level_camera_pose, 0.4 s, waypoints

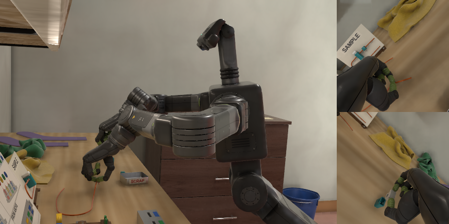R -205 327 1425, -5 100 -2, -93 -5 -37, 9, tips 18 30 107, 18 63 108, 7 45 65, -10 41 58, -22 41 52. L -195 364 1129, 0 100 -1, 100 0 5, 0, tips 17 -39 107, 19 -52 108, 7 -45 64, -10 -42 57, -22 -41 52. Camera 390, 1 12 99, 100 -5 0
R449582606495600498407495463009t500500500i500500500m500500500r500500500l500500500 L451591532500600499600500505000t500500500i500500500m500500500r500500500l500500500

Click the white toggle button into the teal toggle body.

R451584607496600498407496463000t500502498i501496499 Lt501495497i501504497r500501500
